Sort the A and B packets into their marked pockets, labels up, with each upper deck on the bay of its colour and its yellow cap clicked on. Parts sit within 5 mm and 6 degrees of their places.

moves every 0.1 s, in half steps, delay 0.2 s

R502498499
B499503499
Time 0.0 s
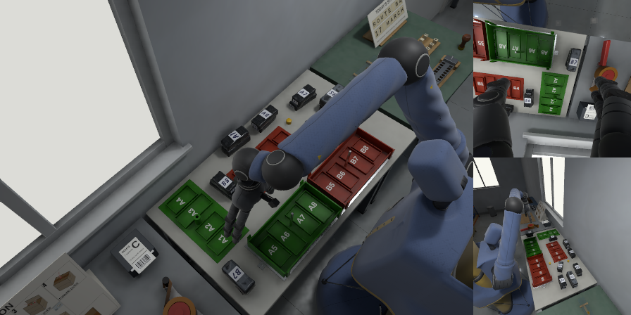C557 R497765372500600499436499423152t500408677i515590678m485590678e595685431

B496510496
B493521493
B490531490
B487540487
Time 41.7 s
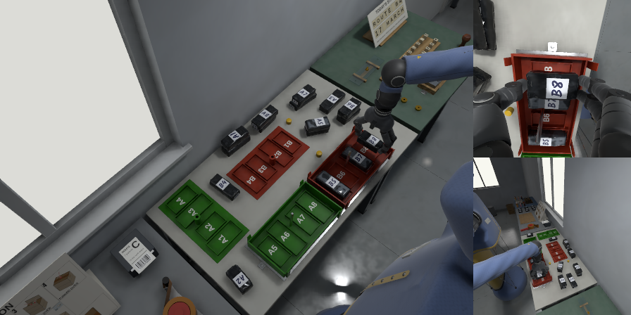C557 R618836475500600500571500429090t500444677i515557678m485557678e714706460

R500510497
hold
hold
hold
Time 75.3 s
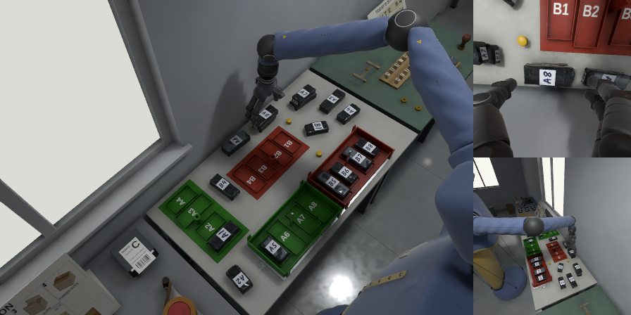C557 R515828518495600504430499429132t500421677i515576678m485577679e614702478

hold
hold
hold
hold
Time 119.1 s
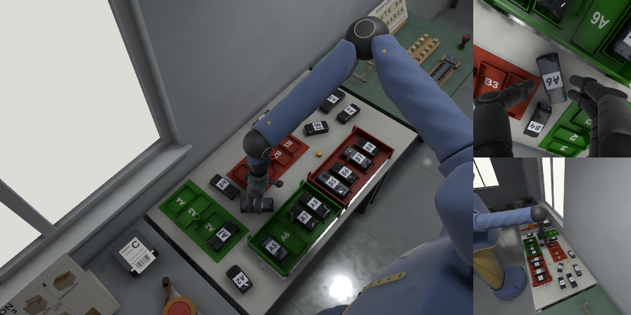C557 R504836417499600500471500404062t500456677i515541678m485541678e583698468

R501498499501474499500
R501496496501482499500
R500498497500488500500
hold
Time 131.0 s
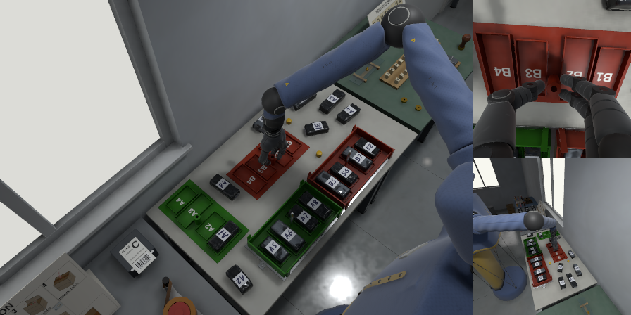C557 R519843465500600500570500571024t500477677i515523678m485524678e609696476

Rt500505500i500495500m500496500
Rt500499500i500499500m500496500
R500496497t500499500m500496501
R500492497506500503500t500505498i500495498m500498499
R499488496510500504500t500514495i500490496m500494497
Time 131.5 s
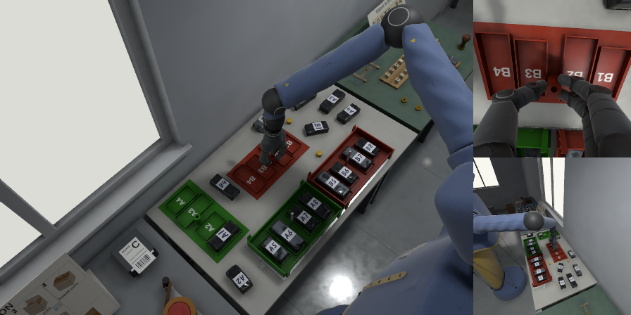C557 R520843465500600500570500571018t500479677i515520679m485519678e609696476

R501478496508500503500t500517494i500488496m500491496
R503462497504502501500t500517493i500486495m500489496
R506434497501506501500t500518492i500484494m500488495
R511410497500514500500t500519492i500482493m500486495
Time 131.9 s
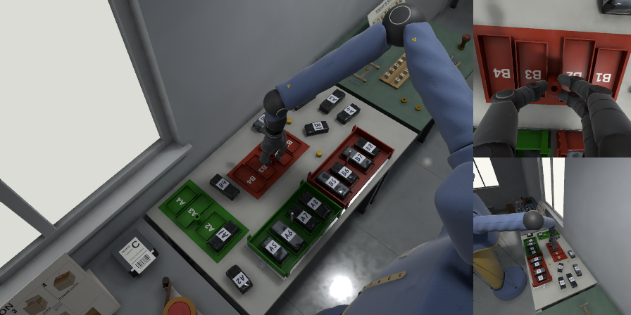C557 R520840465498600505571498571014t500482676i515520678m485518677e611693476

R524400496500528500500m500487495e535448496
R535406493499542499500e545452497
R542422494499552499500e547468498
R548438494500560497500
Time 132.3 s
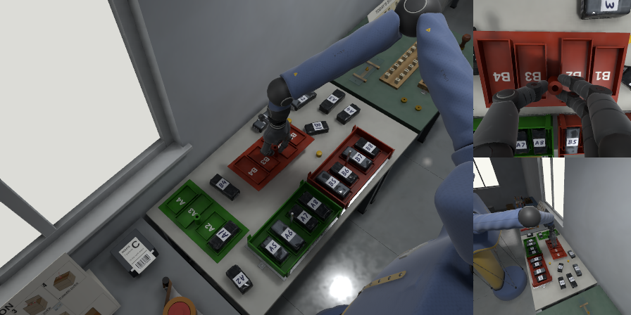C557 R524822464498600506581499559013t500483676i515520678m485517677e620681475

R549452496500564497500
R551464494500564500500
R552472493500564500500e545500503
R552476493500564497500e542500503
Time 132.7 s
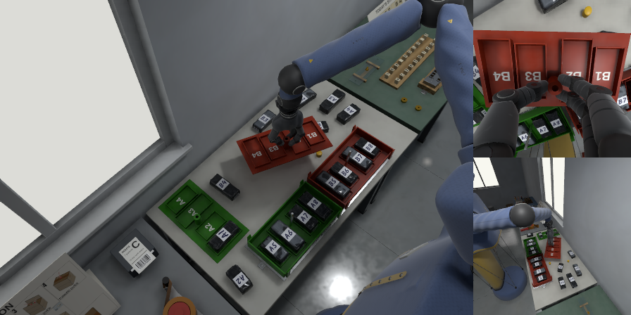C557 R534810464501600505598499517013t500483676i515520678m485517677e631678476

R552482493500564497500e542506503
R551488494500564500500e548510503
R551490494500564500500e548512503
R551492494499564499500e547514501
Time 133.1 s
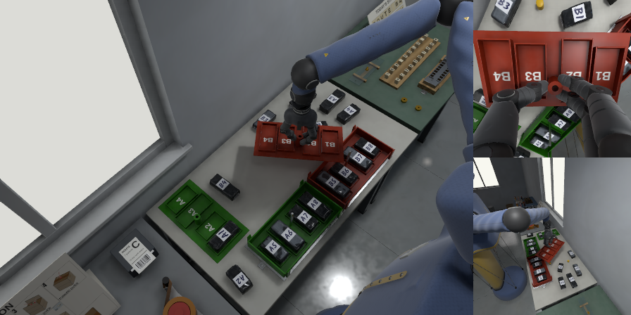C557 R544806463503600504597498475013t500483676i515520678m485517677e639678476

R551494494499562499500e548512500
R551496494501562499500
R551496494501564499500
R552498493499564499500
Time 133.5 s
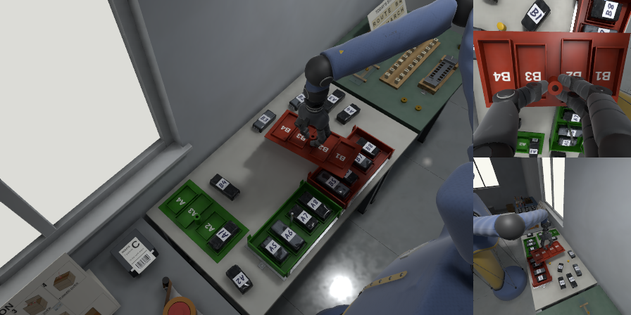C557 R556805462504600502574498432013t500483676i515520678m485517677e650680476

R551496494499564499500
R551498494501562499500e557514494
R551500494501562499500e558514493
R552500493499564499500e562520491
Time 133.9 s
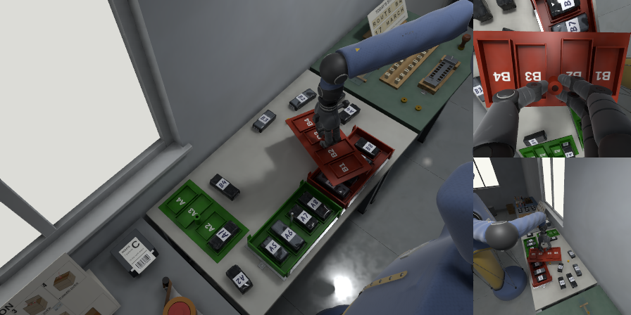C557 R569805461505600499527498404013t500483676i515520678m485517677e666685475

R552500493499564499500e564522490
R551500494500564500500e562520486
R551502494500564500500e566524484
R551504494500562497500e565528486
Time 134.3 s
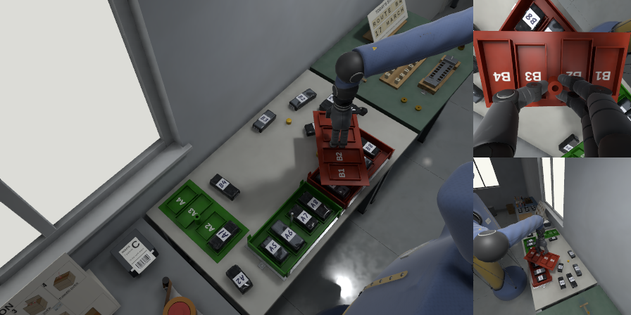C557 R580806460504600496479497402013t500483676i515520678m485517677e680689473

R545508494500556497500e557524486
R538514493499548499500e548524486
R525514494500532500500e537516489
R513512496500516500500
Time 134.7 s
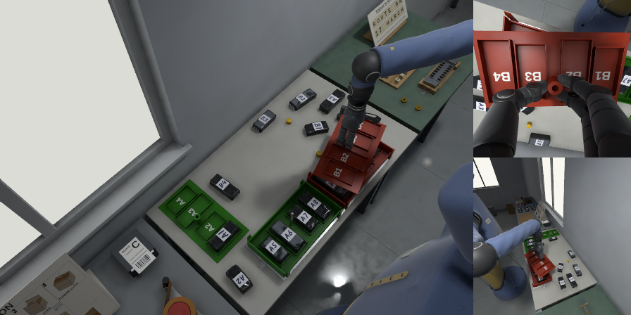C557 R590808460503600495442497419013t500483676i515520678m485517677e689693470

hold
R501498499
Rt500518492i500481492m500488496
hold
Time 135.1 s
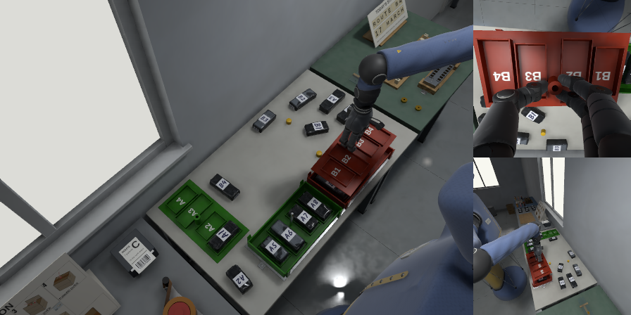C557 R594811459502600494430497429013t500483676i515520678m485517677e694695469

hold
R500498497497504497500
R497500497493508493500
R496502499493508493500
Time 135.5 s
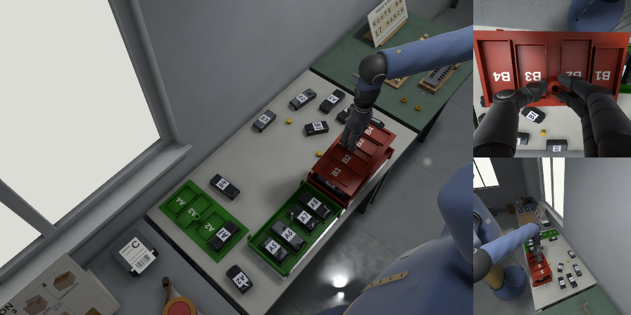C557 R594812459502600494430497429013t500483676i515520678m485517677e693695469

R499504499494506494500
R500506497
R500506497499500499500
R500506497
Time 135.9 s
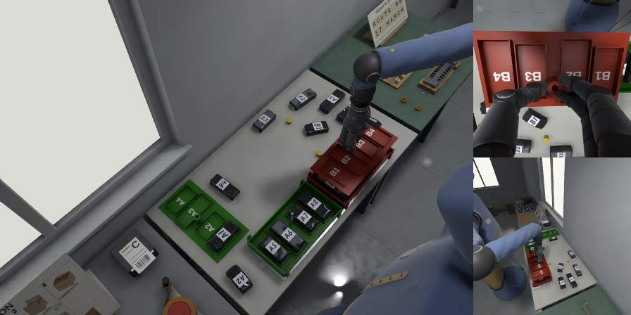C557 R594813460506599489426497433013t500483676i515520678m485517677e690695471

R500506497
R499504496
hold
hold
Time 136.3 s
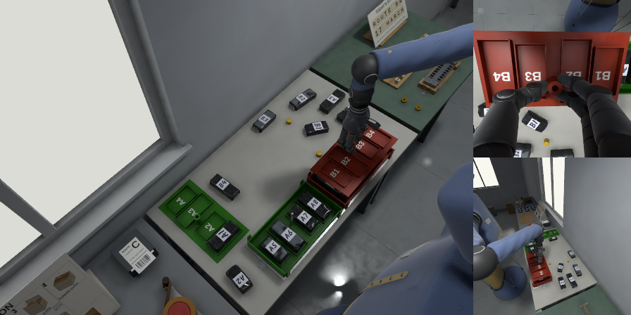C557 R594815460506599488426497433013t500483676i515520678m485517677e689696471

hold
R500506497e500500503
R501520499e497504503
R500532500
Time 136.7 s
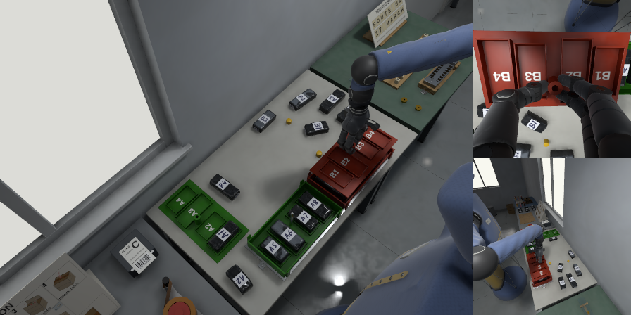C557 R594817459507599488426497433013t500483676i515520678m485517677e689696471

R500540497
R500536497
R500534497
R500524497
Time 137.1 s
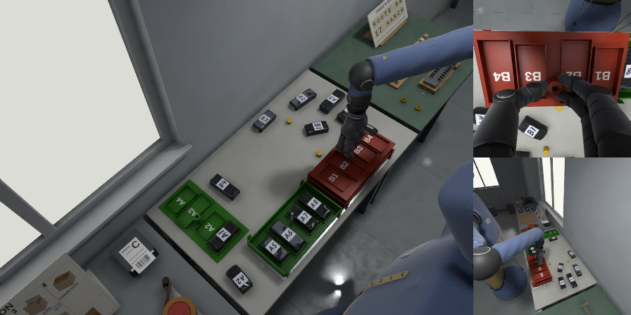C557 R594826460507599488426497433013t500483676i515520678m485517677e687699473

R500514497t500513495i500485495m500491497
R500504497t500505498i500495498m500497499
Rt500499500i500501500m500501500
Rt500498500i500502500m500502500
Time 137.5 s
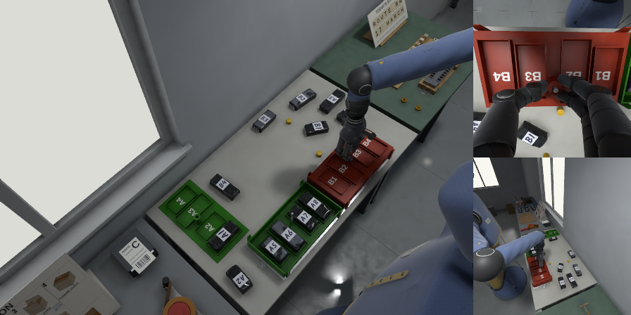C557 R594830460507599488426497433013t500483676i515520678m485517677e686701473

Rt500497500i500503500m500503500
Rt500496500i500504500m500504500
Rt500491500i500507499m500509500
Ri500504499
